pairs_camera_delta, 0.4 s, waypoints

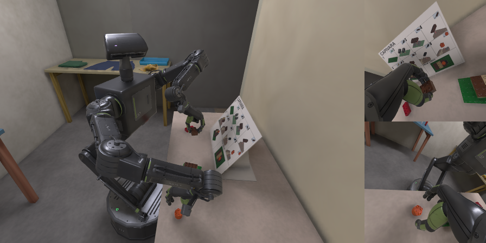R -13 323 666, -3 86 51, -80 -33 50, 62, tips 15 8 124, 23 86 125, 6 86 125, -10 40 66, -21 39 60. L 63 44 891, -2 85 52, -99 6 -14, 26, tips 15 -24 124, 24 -66 125, 6 -65 125, -10 -42 56, -22 -42 51. Base. Camera 680, 2 -85 -52

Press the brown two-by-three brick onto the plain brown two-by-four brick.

R: position x=+0 y=+0 z=+0 thumb thumb_x=+0 thumb_y=+0 thumb_z=+0 index index_x=+0 index_y=+0 index_z=+0 middle middle_x=+0 middle_y=+0 middle_z=+0 ring ring_x=+0 ring_y=+0 ring_z=+0 little little_x=+0 little_y=+0 little_z=+0 | L: position x=-16 y=+64 z=-88 rotation rx=-0.9 ry=+13.5 rz=+8.3 grip=-15 thumb thumb_x=+2 thumb_y=-20 thumb_z=-6 index index_x=-1 index_y=+9 index_z=-3 middle middle_x=-1 middle_y=+11 middle_z=-4 ring ring_x=+0 ring_y=+0 ring_z=+0 little little_x=+0 little_y=+0 little_z=+0 | base forward=+0 left=+0 turn_left=+0.0
